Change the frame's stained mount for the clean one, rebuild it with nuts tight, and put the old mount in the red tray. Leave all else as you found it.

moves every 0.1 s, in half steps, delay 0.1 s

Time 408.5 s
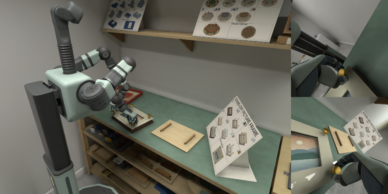C526 R476671505500600500597500475018t512524604i519553605m505555605r492536547e472568498 L439671545500600500581500559018t514476604i520446605m505445604r492464547e430561542

hold
R500502497t503516495m500493497 Lt498485495i499506498m500505499
R498500496t501507498i500497499m500497499 L500496497t500493498i500503499m500503499
R498496496t500499500i500501500m500500501 L500492497t501500500i500499500m500501500
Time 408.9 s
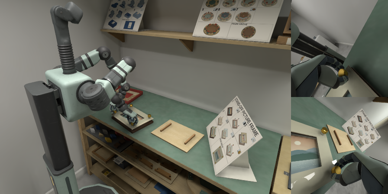C526 R476671505500600500597500474018t512524604i520554605m505555605r492536547e472568499 L439670546500600500581500559018t513476604i520445605m505445605r492464547e430561541

R498494496m500501500 Lt501501500m500500499
R498496496500498500500 Lm500499500
R498498496500466500500t500500499i500501500m500501499 L499496499501466499500t500501500i499500500
R498498496500422500500t500499500i500502500m500502500 L499498499501420499500t500501500i500499500m500499500
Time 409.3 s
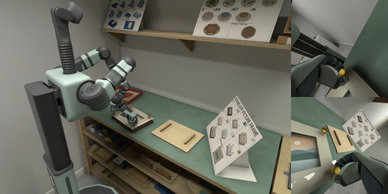C526 R476671504500600500599500484022t512521604i520556605m505557605r492536547e472567498 L439670545500600500575499566023t514478604i520443605m505443605r492464547e428560544

R499498499500396500500t500495500i500507500m500505500r500499501 L497500500500394500500t500506500i500495500m500495500r500501501
R497498500500390500500t500493500i500507500m500506500r500499504 L497500503500390500500t499508500i500493500m500494500r500501504
R497498497500408500500t501495500r500498505 L499498501500408500500t499506500r500502505
R500498497503436500500r500498505 L500498497500436500500t499502500i500498500r500501505e439504553
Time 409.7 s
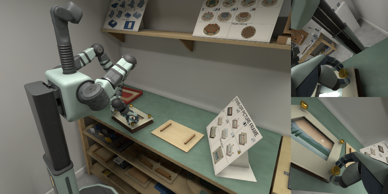C526 R475671505500600499583501556034t512516604i520563605m505562605r492535550e477564495 L439670546500600500509500600035t514485604i520437605m505438605r492465551e411560565

R501500496501452501500r500499504 L501498496500452500500r500501504
R500500494500454500500r500500503e561484445 L500498497500456500500r500500503
R500500497500454500500r500500502e560478433 L499498499501456499500
R497498500500456500500e567482420 L496500499501456499500r500500501
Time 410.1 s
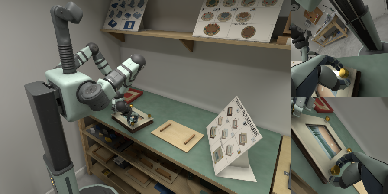C526 R476671504500600499559501581036t512515604i520564605m505563605r492534555e489561484 L440670546500600500474500596036t513485604i520437605m505437605r492466555e402560571

R496498499500456500500r500500501e567492415 L497500497500458500500
R497498497500456500500e563502413 L500500497499458499500
R499496499501456501500 L500498497501458499500
R499498501501456501500 L499498499501460499500
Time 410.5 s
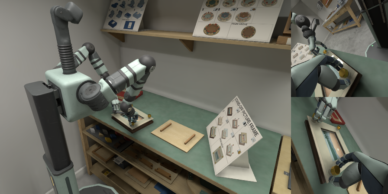C526 R475671504500600500527500596036t512515604i520564605m505563605r492534555e502561466 L439670546500600500441500581036t513485604i520437605m505437605r492466555e394561575

R499500499501448501500 L499498499501450499500
R499498499500430500500 L499500499500430500500
R497498500500414500500 L499500499500416500500
R497498500500400500500 L499500499501404499500
